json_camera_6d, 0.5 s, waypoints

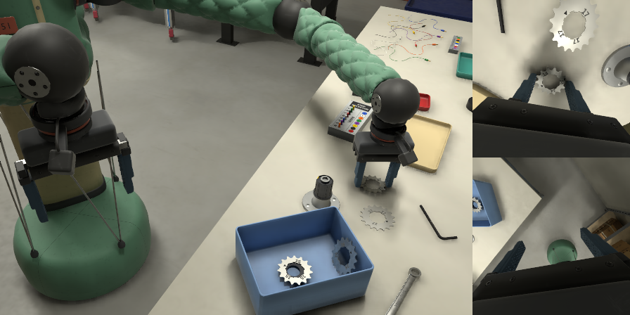R -212 56 631, -1 77 64, -88 30 -37, 110. L 305 52 994, -1 77 64, -100 0 -1, 58. Camera 690, 1 -77 -64
{"right": {"position": [-0.212, 0.056, 0.631], "rotation": [0.476, 0.566, -0.673, -0.879, 0.298, -0.371], "gripper": 0.110}, "left": {"position": [0.305, 0.052, 0.994], "rotation": [0.007, 0.636, -0.771, -1.000, -0.001, -0.010], "gripper": 0.058}}

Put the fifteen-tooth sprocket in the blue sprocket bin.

{"right": {"position": [-0.212, 0.055, 0.631], "rotation": [0.476, 0.564, -0.675, -0.880, 0.299, -0.370], "gripper": 0.110}, "left": {"position": [0.296, 0.004, 0.942], "rotation": [0.008, 0.635, -0.772, -1.000, 0.004, -0.007], "gripper": 0.055}}
